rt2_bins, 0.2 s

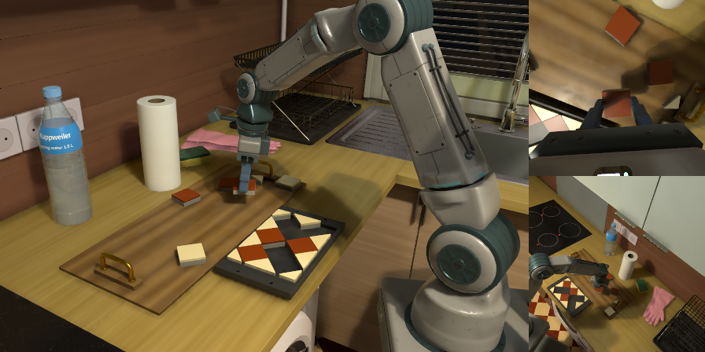R 477 -309 76, 12 1 -99, 10 -100 0, 49. Base. Camera 320 667 559, 10 -90 -43, -99 -12 2

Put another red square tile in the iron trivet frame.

0 100 150 127 127 127 144 165 128 128 128
